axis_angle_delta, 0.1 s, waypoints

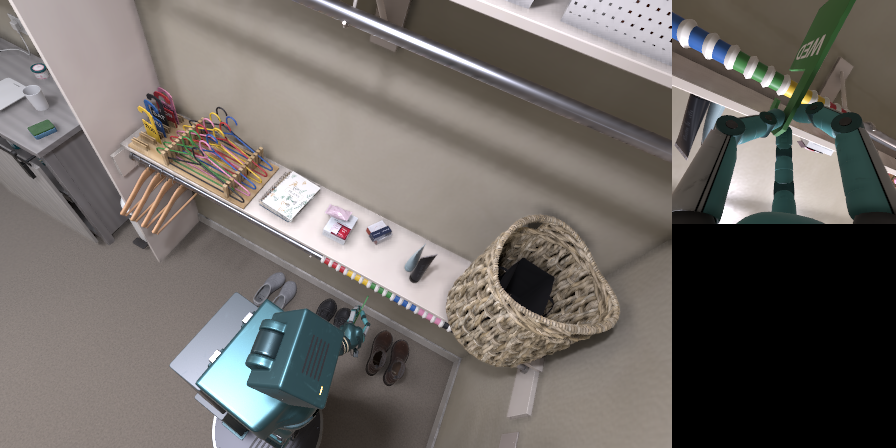R 91 447 954, -18 93 -32, -98 -18 1, 11, tips 0 -8 151, 15 9 152, -14 8 153. Base. Camera 132 -117 2320, -21 51 -83, 82 55 14

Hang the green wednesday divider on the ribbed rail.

position: -0.3 3.9 -0.1; rotation: -0.99 -0.09 0.04 0.1; gripper: 0.0; thumb: 0.0 1.5 -0.9; index: -0.5 -0.3 -0.3; middle: 0.8 -0.5 -0.3
base: 0.0 0.0 0.0
